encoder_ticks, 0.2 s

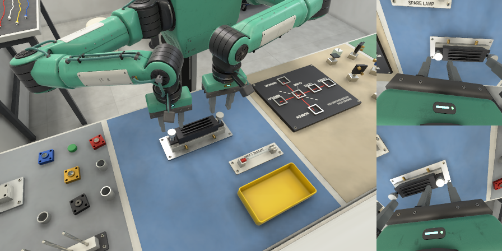R joints 96 74 -82 119 98 -101 64, 470 -386 113, 0 0 -100, -31 -95 0, 42. L joints 105 -13 -92 72 -75 90 -112, 497 -227 120, 0 1 -100, -30 -95 -1, 42. Torso joints 523. Base. Camera 823 -555 606, -52 33 -79, 55 83 -1
3144,2888,1113,3398,3165,895,2772,42,3239,1900,1005,2872,1193,3074,772,42,523,0,0,2048

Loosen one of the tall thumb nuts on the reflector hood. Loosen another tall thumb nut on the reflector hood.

3164,2892,1081,3398,3164,908,2965,39,3218,1903,1008,2881,1170,3074,579,38,523,0,0,2048
